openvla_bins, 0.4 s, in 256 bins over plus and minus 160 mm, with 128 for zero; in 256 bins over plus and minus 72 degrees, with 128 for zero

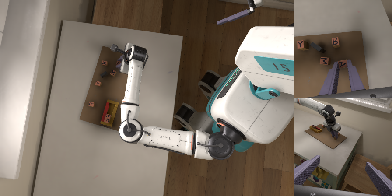R 277 -369 1068, -81 25 54, -24 -97 9, 128. L -131 -165 1282, -37 2 93, 22 -97 10, 23. Camera 1302, 2 -10 -99

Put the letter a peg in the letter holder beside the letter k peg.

128 128 128 128 128 128 255 128 127 105 128 128 127 0
